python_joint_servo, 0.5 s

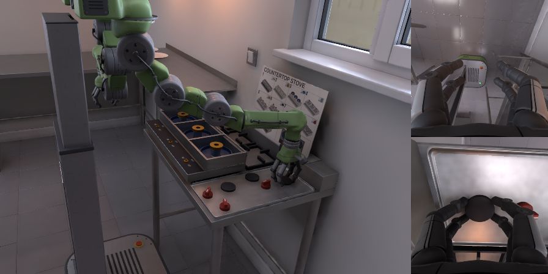R joints 17 36 21 30 147 106 -54, 621 -358 21, 0 0 -100, -100 -6 0, 42, tips 19 -28 148, 18 30 147, -18 29 148, -18 -29 147. L joints 88 -57 81 89 120 148 -145, 90 453 121, 0 0 -100, 100 6 0, 60, tips 18 38 147, 18 -38 146, -18 -38 146, -18 38 146. Torso joints 754. Base. Camera -189 -1215 728, 41 80 -43, 90 -44 5
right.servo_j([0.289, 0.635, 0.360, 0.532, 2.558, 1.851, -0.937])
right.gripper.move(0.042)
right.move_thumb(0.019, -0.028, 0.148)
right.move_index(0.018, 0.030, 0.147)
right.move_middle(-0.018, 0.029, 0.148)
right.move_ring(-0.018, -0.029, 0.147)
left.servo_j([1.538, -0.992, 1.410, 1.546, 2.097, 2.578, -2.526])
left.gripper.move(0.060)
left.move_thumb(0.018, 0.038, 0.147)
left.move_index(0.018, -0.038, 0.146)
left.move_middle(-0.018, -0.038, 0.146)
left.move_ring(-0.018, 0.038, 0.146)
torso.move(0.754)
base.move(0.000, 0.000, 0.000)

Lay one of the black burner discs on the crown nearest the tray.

right.servo_j([0.289, 0.629, 0.371, 0.535, 2.551, 1.863, -0.942])
right.gripper.move(0.024)
right.move_thumb(0.018, -0.012, 0.141)
right.move_index(0.018, 0.004, 0.138)
right.move_middle(-0.018, 0.004, 0.138)
right.move_ring(-0.018, -0.005, 0.139)
left.servo_j([1.539, -0.992, 1.409, 1.546, 2.097, 2.578, -2.527])
left.move_index(0.018, -0.039, 0.147)
left.move_middle(-0.018, -0.039, 0.147)
left.move_ring(-0.018, 0.039, 0.147)
